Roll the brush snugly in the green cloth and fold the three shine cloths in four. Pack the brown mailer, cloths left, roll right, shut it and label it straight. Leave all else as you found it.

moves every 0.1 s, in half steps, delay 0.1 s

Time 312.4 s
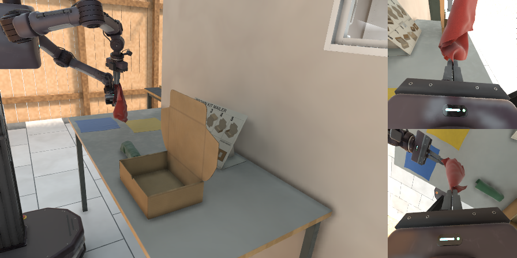C519 R399575623488597523590521461002e399490533 L392616652545534417412500452002e296552692

R510518481514474496500e500508470 L483458514511500506500
R511518479514474496500e500514470 L482454513512500504500
R509522480514474496500 L484452512511500506500
R508524481515474497500 L485452510512500507500
R509524484515474497500 L489450508512500507500
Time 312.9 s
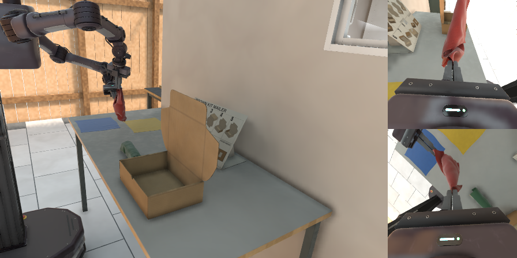C519 R402581618484593532597521487002e399493524 L389604656543545422412500452002e287547698

R507526488514476496500 L488454505511500506500
R502526492514476496500 L489454503511500506500
R500524496515476497500 L491456500511502506500
R500524500516478495500 L494456499511502506500
R501524503517480493500 L496458498509500505500
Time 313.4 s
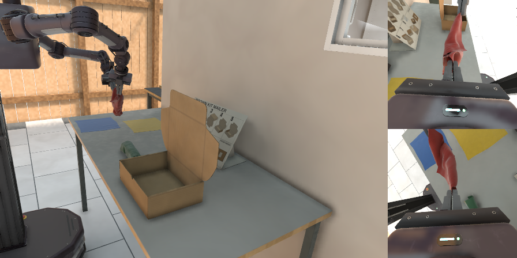C519 R404588616478589540598518513002e399498520 L386592658540555427412500452002e284541702

R499524502517480493500 L496462498509500505500
R497524501516482495500 L495464497509500505500
R496524503516482495500 L495464497509500505500
R498522504516484495500e500516504 L495466497509500505500
R498522504515484497500e503512506 L496468498507500504500
